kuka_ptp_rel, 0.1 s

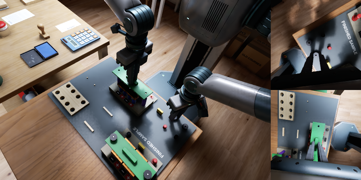R joints 107 18 -107 110 -78 74 -5, 522 -19 145, 0 0 -100, -100 -4 0, 13. L joints 100 41 -119 131 -100 68 162, 449 190 25, 0 0 -100, 95 -31 0, 23. Torso joints 580. Camera 825 264 662, -44 -37 -82, -73 68 8

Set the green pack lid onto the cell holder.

R: PTP_REL {A1 -0.05, A2 0.01, A3 -0.03, A4 0.03, A5 -0.06, A6 -0.03, A7 0.02}
R: GRIP(0.0)
L: GRIP(0.2)
